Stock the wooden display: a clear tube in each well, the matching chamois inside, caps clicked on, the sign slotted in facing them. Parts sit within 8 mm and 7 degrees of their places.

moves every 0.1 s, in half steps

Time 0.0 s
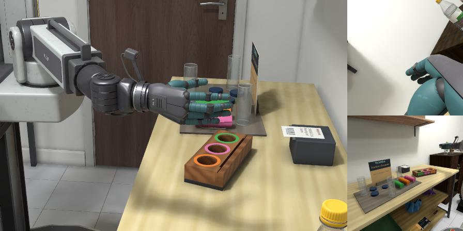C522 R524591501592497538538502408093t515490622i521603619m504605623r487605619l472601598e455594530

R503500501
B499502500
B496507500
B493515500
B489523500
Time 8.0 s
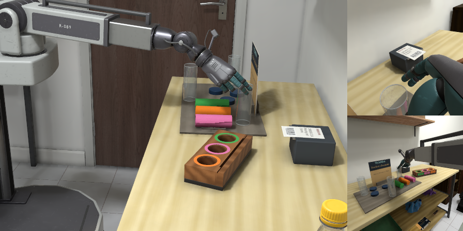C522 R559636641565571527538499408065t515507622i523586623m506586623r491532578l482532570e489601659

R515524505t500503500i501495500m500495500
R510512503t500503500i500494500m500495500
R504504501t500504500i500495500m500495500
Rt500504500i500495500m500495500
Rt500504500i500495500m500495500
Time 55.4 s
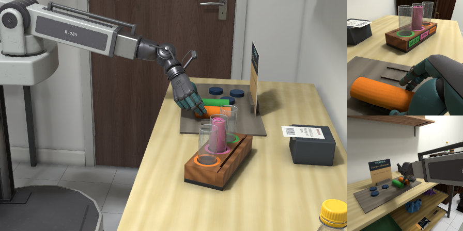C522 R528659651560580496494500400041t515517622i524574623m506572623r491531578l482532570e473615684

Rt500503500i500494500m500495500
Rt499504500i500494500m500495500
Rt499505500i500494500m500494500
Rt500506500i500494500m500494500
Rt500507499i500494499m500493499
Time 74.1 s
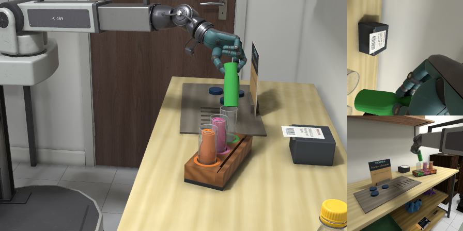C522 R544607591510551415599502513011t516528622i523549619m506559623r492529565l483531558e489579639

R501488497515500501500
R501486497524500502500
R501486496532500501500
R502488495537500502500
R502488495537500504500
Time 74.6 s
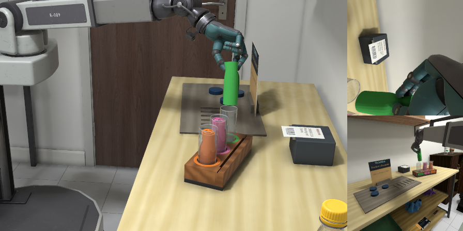C522 R544605590509572431599500513011t516528622i523549619m506559623r492529565l483531558e491570632

R501496496533500503500
R501502496529500503500
R501506497522500501500
R501508497513500502500
R502506499506500500500
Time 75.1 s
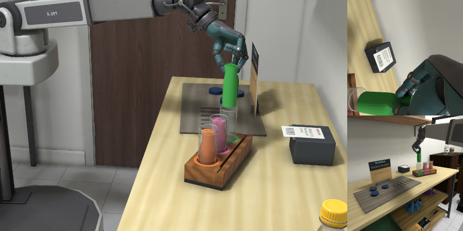C522 R544606590507584447599500513011t516528622i523549619m506559623r492529565l483531558e492565623

hold
hold
hold
R500500500501500502500
R500502500507500502500
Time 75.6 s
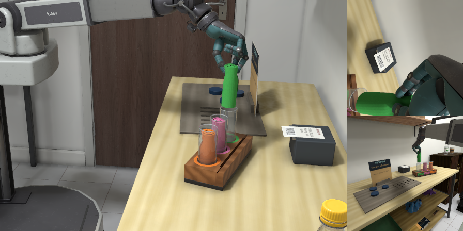C522 R544606590507585448599500513011t516528622i523549619m506559623r492529565l483531558e492565622

R498502501513500502500
R498504501513500502500
R500508500511500500500
R502512499507500502500
R503512497
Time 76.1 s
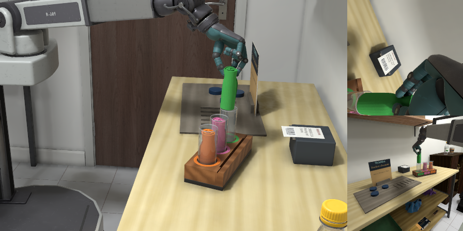C522 R544608590506590456599500513011t516528622i523549619m506559623r492529565l483531558e493565619

R505510496
R505512496
R502518499
R501522502
R501516502
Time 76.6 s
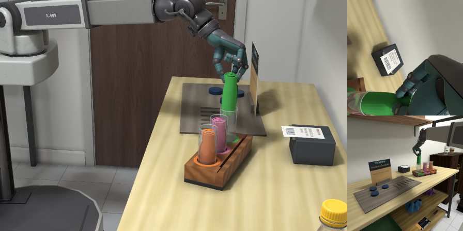C522 R544613590506590456599500513011t516528621i523549619m506559623r492529565l483531558e493569618

hold
hold
hold
R500534500t500505499i501502501m500498499r499500500l501500501
R501566502t499495501i502517504m500511501r499500503l500500502
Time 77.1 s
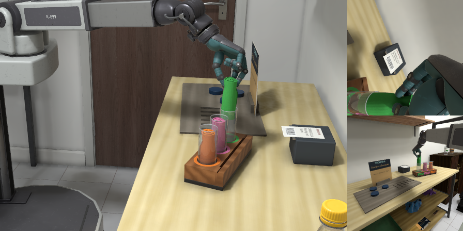C522 R544618590506590456599500513013t516528622i524551620m506560623r492529566l483531558e493572618

R503574501t499482501i502532504m500523500r499501510l500500506
R501564502t499479500i501534502m500524499r499502507l500500508
R498538501i499524500m500519499r500502506
Rr500501503l500501504
R497498499r500501503
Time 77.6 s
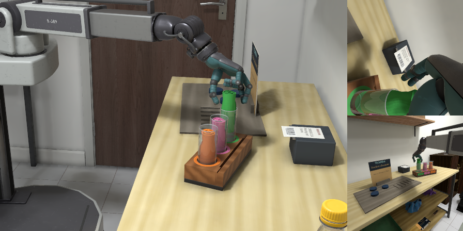C522 R544628590506590456599500513066t515507622i524588623m507588623r491531576l482532567e493583618

R496494499l500501502
R498482501r500500502l500501502
R498470501l500500503
R500462500l500500503
R500462500l500500502
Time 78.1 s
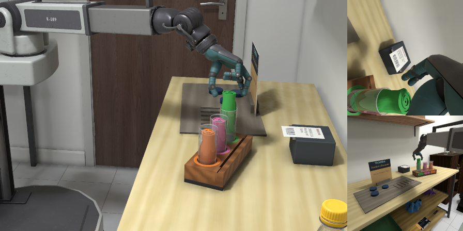C522 R543622590506590456599500513067t515506622i524589623m507588623r491531579l482532570e492578618

R503476501
R503490501r500500499
hold
R500500500
R500498500
R497482499
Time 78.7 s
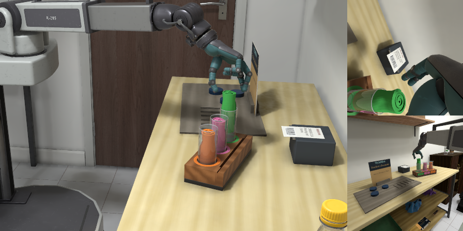C522 R543619590506590456599500513067t515506622i524589623m507588623r491531579l482532570e492575618

R490470495
R463474485
R441488478
R448512480
R473534490
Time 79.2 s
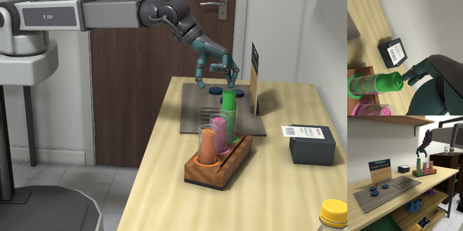C522 R533617586506590456599499513067t515506622i524589623m507588623r491531579l482532570e483572615

R492544496
R499544498
R500542500
R500540500
R503538501
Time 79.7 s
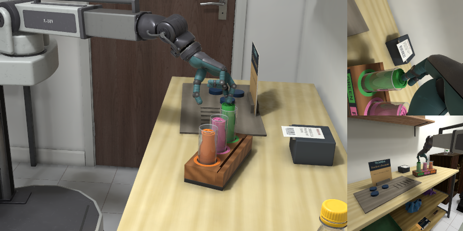C522 R532628586506590456599500513067t515506622i524589623m507588623r491531579l482532570e482582615

R503532501
R503518501
R500506500
hold
hold
R503478501t500497500i500502500m500503500
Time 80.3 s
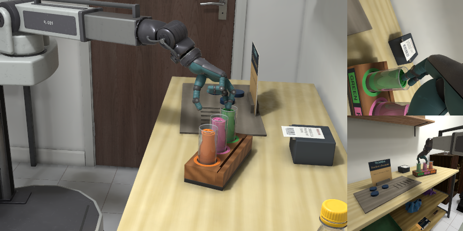C522 R532631586506590456599500513067t515506622i524589623m507588623r491531579l482532570e482585615

R501452504t500495500i500505499m500506500
R503426520501498502500
R506410540503498501500
R509406567505496502500
R512412587508494504500
